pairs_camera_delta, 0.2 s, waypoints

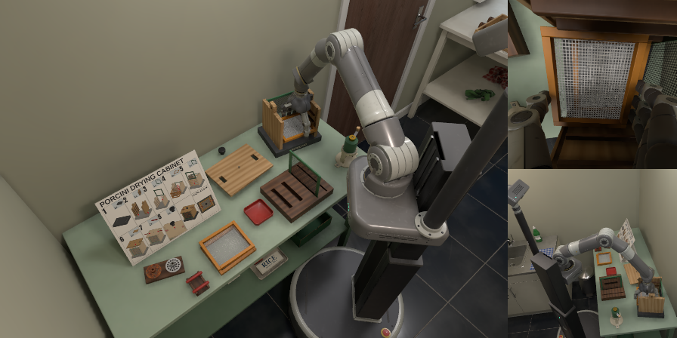R 211 -225 1792, 0 63 77, -44 -70 57, 142, tips 0 -85 176, 30 81 179, 0 81 179, -30 81 179. Base. Camera 1357, -1 -64 -77

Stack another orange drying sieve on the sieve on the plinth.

position x=+0 y=+0 z=+0 rotation rx=+0.1 ry=-0.1 rz=+0.1 grip=+7 thumb thumb_x=+0 thumb_y=-4 thumb_z=+0 index index_x=+0 index_y=+4 index_z=+0 middle middle_x=+0 middle_y=+4 middle_z=+0 ring ring_x=+0 ring_y=+4 ring_z=+0 | base forward=+0 left=+0 turn_left=+0.0
